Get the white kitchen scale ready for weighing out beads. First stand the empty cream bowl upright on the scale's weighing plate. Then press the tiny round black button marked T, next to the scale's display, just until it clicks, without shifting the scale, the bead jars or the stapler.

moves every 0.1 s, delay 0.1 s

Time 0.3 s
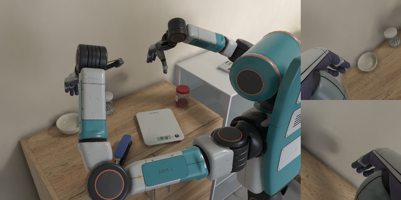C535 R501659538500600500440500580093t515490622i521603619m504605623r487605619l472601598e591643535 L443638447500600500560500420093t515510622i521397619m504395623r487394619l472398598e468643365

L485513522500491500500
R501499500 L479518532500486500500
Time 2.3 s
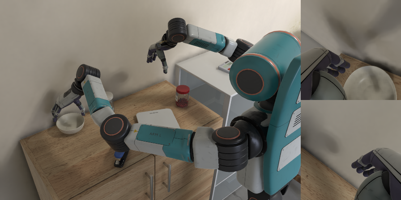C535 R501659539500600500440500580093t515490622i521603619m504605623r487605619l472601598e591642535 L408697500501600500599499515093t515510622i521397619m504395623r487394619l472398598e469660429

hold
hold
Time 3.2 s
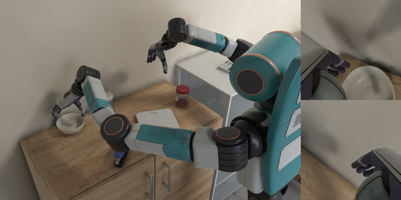C535 R501659539500600500440500580093t515490622i521603619m504605623r487605619l472601598e591643535 L407697500500600500599500515093t515510622i521397619m504395623r487394619l472398598e469660429

hold
Lt500502500i500498499m500499500
Lt500509498i500490495m500494497r500497499l500499500
Lt498518493i500482489m500485491r500491495l499494496
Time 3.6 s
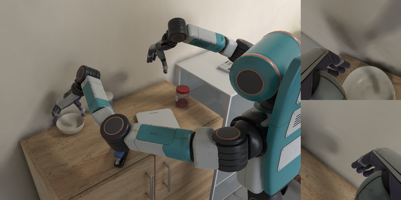C535 R501659539500600500440500580093t515490622i521603619m504605623r487605619l472601598e591643535 L407697500500600500599500515093t515510622i521396619m504395623r487394619l472398598e469660429

Lt500522487i500479485m500479486r500480487l499489492
Lt502519485i500483484m500481484r500480485l498483485
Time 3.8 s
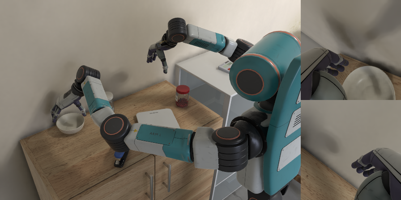C535 R501659539500600500440500580093t515490622i521603619m504605623r487605619l472601598e591643535 L407697500500600500599500515093t515519620i521387615m504389620r487391618l471397597e469660429

Lt500509490m500490490r500485488l498485484
Lt500504494m500494493r500494494
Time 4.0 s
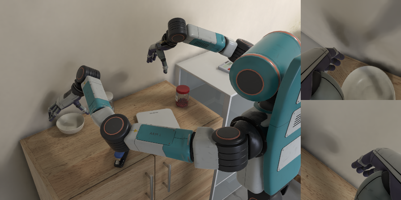C535 R501659539500600500440500580093t515490622i521603619m504605623r487605619l472601598e591643535 L407697500500600500599500515093t515533611i521374604m504374610r487377608l470388590e469660429

Lr500495495
Lt500500499m500499500r500499498
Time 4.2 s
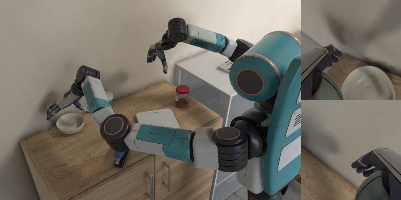C535 R501659539500600500440500580093t515490622i521603619m504605623r487605619l472601598e591643535 L407697500500600500599500515093t515536606i521370599m504370605r487371603l469379581e469660429

L501506500t500497502i500503503m500504504r500506505l501504505
L502517499t500495503i500504505r500506505
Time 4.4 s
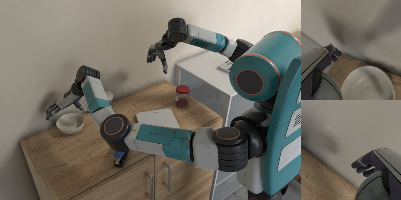C535 R501659539500600500440500580093t515490622i521603619m504605623r487605619l472601598e591643535 L407697500500600500599500515093t515537605i521370599m504369603r487369601l469378579e469660429

L502523499t500495503i500504504m500505504r500505504l501503504
L501520499t500495503i500505504m500504503
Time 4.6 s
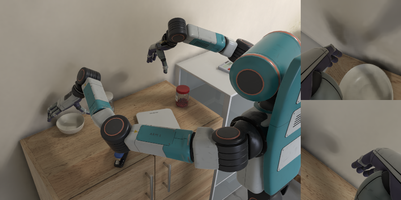C535 R501659539500600500440500580093t515490622i521603619m504605623r487605619l472601598e591643535 L408701500500600500599500515093t515535607i521372601m504372606r487374605l470381583e469662429

L501512500t500496503i500502502m500501501r500501501
R500499500 L500505500t500489507i500506504m500503502
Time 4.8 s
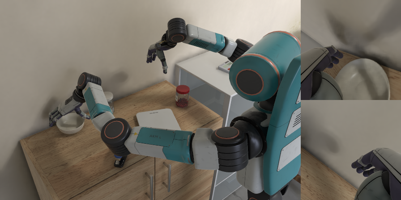C535 R501659538500600500440500580093t515490622i521603619m504605623r487605619l472601598e591643535 L408706499500600500599500515093t515531609i521375604m504375608r487375606l470382584e469664428

R500500500 L501501501t500499501i500499500m500499500
Lt500502499i500501501m500501501
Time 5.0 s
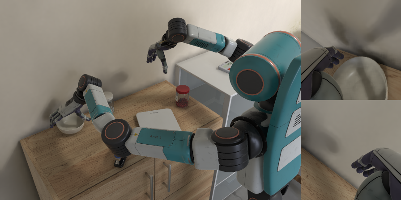C535 R501659539500600500440500580093t515490622i521603619m504605623r487605619l472601598e591643535 L408707500500600500599500515093t515528611i521377606m504375609r487375606l470382584e470665429

hold
R501499500
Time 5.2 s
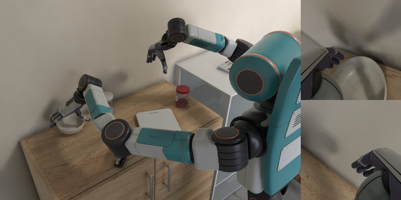C535 R501659538500600500440500580093t515490622i521603619m504605623r487605619l472601598e591643535 L408707500500600500599500515093t515527612i521377606m504375609r487376607l470382584e470665429

Lt500499502i500502502m500501501r500502502l501502502
R500499499 L499499499t500494505i500505504m500504504r500505504l501505505
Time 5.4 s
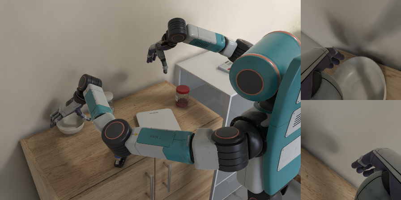C535 R501659539500600500440500580093t515490622i521603619m504605623r487605619l472601598e591643535 L408707500500600500599500515093t515529611i521378606m504376610r487376607l470382584e470665429

Li500506504r500505504
Li500506505m500505504r500506504l501503503
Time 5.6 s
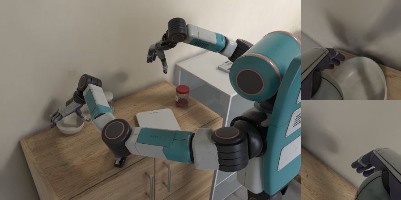C535 R501659538500600500440500580093t515490622i521603619m504605623r487605619l472601598e591643535 L408707500500600500599500515093t515526614i521381609m504378612r488379609l471385587e470665429

Li500505504m500506504r500505504l501503503
Li500505504m500506504r500505504
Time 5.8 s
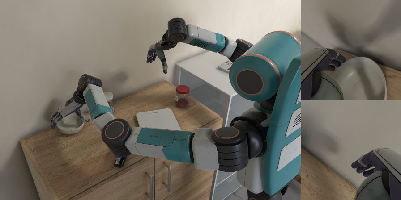C535 R501659538500600500440500580093t515490622i521603619m504605623r487605619l472601598e591643535 L408707500500600500599500515093t515523616i521384612m504381614r488382612l471386589e470665429

Lt500499499i500507504m500505503r500505503l500504503
Lt500498500i500508504m500505503r500507504l500504504
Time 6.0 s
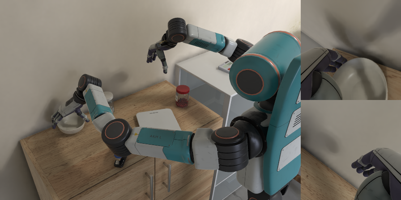C535 R501659538500600500440500580093t515490622i521603619m504605623r487605619l472601598e591643535 L408707500500600500599500515093t515523616i521387614m504385617r488385614l472388591e470665429

Lt500496501i500504502m500505503r500507504l500505504
Lt500501500i500501501m500504503l500505504
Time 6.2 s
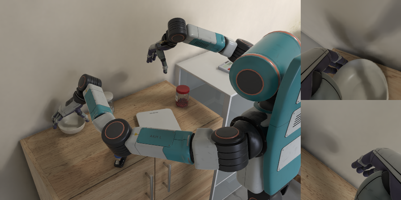C535 R501659538500600500440500580093t515490622i521603619m504605623r487605619l472601598e591643535 L408707500500600500599500515093t515522616i521390616m504388619r488389616l472391593e470665429

Lt500502499i500501500m500504503r500506502l500504503
L501500499m500505503r500506501l500505503
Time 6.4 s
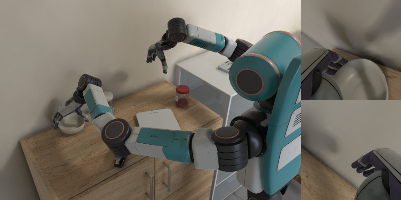C535 R501659539500600500440500580093t515490622i521603619m504605623r487605619l472601598e591643535 L408707500500600500599500515093t515522616i521389615m504390621r488392618l472394596e470665429

Lm500506502l500506504
Lt500498501i500503501m500501500r500502500l500504502
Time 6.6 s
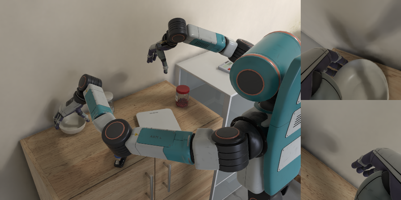C535 R502659538500600500440500580093t515490622i521603619m504605623r487605619l472601598e591643535 L408707500500600500599500515093t514523615i521390615m504392622r488396619l472397598e470665429

L499500500t501493503i500505502m500501500
Lt501487505i500508503m500503500
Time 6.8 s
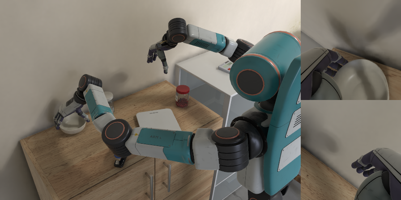C535 R501659538500600500440500580093t515490622i521603619m504605623r487605619l472601598e592643535 L408707500500600500599500515093t515522616i521390616m504393622r488397619l472400599e470665429

L499498500t500486505i500509504m500506501
L500493500t498488503i500510503r500502501
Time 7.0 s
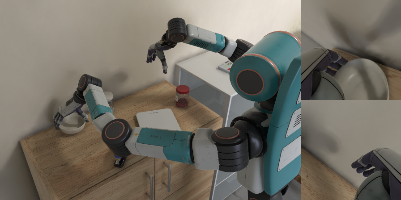C535 R501659538500600500440500580093t515490622i521603619m504605623r487605619l472601598e591643535 L408707500500600500599500515093t517519618i521390615m504392622r488396619l472400599e470665429

L501486500t496491502i500512504m500508501r500504502
L501477499
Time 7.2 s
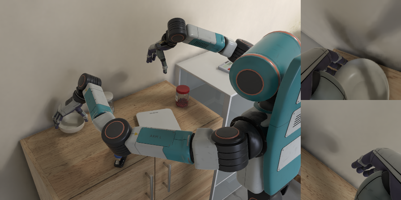C535 R501659538500600500440500580093t515490622i521603619m504605623r487605619l472601598e591643535 L408705500500600500599500515093t517518619i521389615m504391621r487396619l472400599e470664429

L501473499r501506502
L501477500
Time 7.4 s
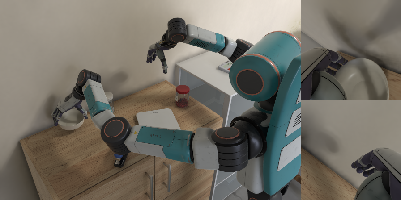C535 R501659538500600500440500580093t515490622i521603619m504605623r487605619l472601598e591643535 L408700500500600500599500515093t516518619i521389615m504392621r487396619l472400599e469663429

L501485500
L500492500t496492501m500508502r501504501
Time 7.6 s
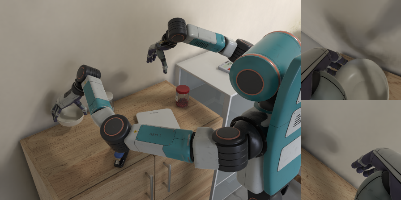C535 R501659538500600500440500580093t515490622i521603619m504605623r487605619l472601598e591643535 L408696500500600500599500515093t516518619i521390615m504392621r488396619l472400599e469660429

hold
hold
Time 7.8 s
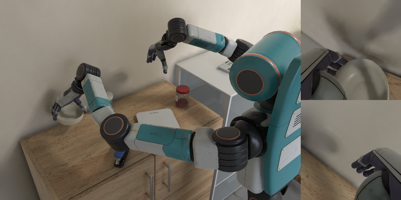C535 R501659538500600500440500580093t515490622i521603619m504605623r487605619l472601598e591643535 L408695500500600500599500515093t516519618i521390616m504392621r488396619l472400599e469660429

L502499500500501500500
L512498501500504500500e497500489
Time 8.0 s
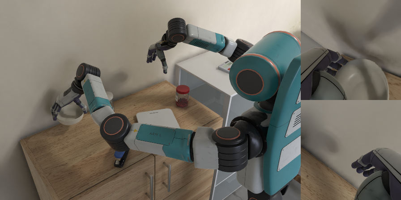C535 R501659538500600500440500580093t515490622i521603619m504605623r487605619l472601598e591643535 L408695500500600500599500515093t515519618i521390616m504392622r488396619l472400599e469660429

L523498501500508500500t496492502r500504501
L534497502500512500500
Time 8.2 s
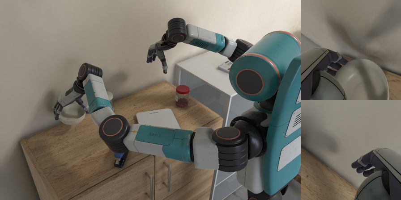C535 R501659538500600500440500580093t515490622i521603619m504605623r487605619l472601598e591643535 L411694500500600500599500510093t515519618i521390616m504392622r488396619l472400599e468660428

L541496502500516500500
L542496502500519500500
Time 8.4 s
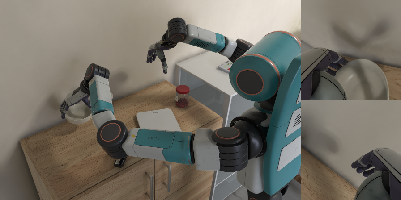C535 R501659538500600500440500580093t515490622i521603619m504605623r487605619l472601598e591643535 L419694501500600500600500500093t514519618i521391616m504393622r487397619l472400599e467661423

L540496502500519500500
L538497503500519499500
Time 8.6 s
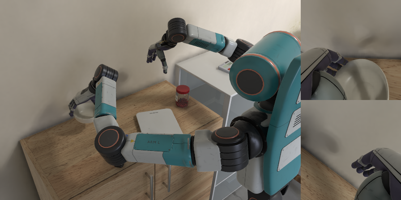C535 R501659538500600500440500580093t515490622i521603619m504605623r487605619l472601598e591643535 L428693501499600500599501486093t514519618i521391616m504393622r487397619l472400599e466663418

L536497503500519499500e497500485
L534497502500519499500
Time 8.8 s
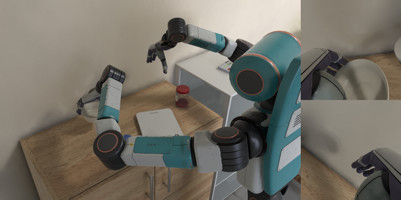C535 R501659538500600500440500580093t515490622i521603619m504605623r487605619l472601598e591643535 L437693502499600500596501472093t514519618i521391616m504393622r487397619l472400599e465664414

L533496502500519499500
L534497502500519500500
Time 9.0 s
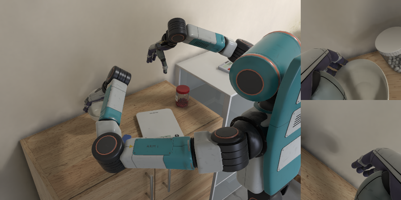C535 R501659538500600500440500580093t515490622i521603619m504605623r487605619l472601598e591643535 L444692502500600500591500458093t514519618i521391616m504393622r487397619l472400599e465664411

L533497502500519500500t498492502r501505501
L533497502500519499500
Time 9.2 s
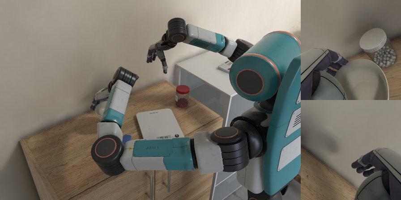C535 R501659538500600500440500580093t515490622i521603619m504605623r487605619l472601598e591643535 L451692503499600500584501445093t514519618i521391616m504393622r487397619l472400599e464664409

L533497503500519499500
L533497502500519500500
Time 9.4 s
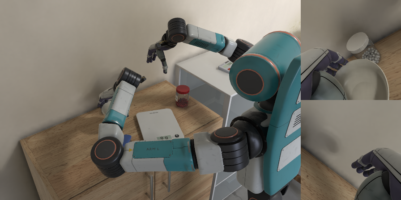C535 R501659538500600500440500580093t515490622i521603619m504605623r487605619l472601598e591643535 L459691503500600500575500434093t515520618i521391616m504393622r488397619l472400599e464665408

L534497502500519500500
L535498502500519499500e499497497
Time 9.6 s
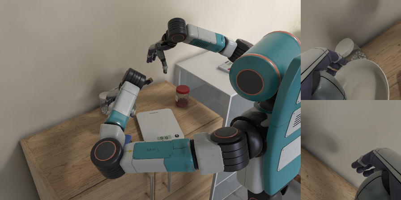C535 R501659538500600500440500580093t515490622i521603619m504605623r487605619l472601598e591643535 L466691504499600500565501424093t515520618i521391616m504393622r488397619l472400599e464665407

L537499503500519499500e500498501
L539499503500519500500
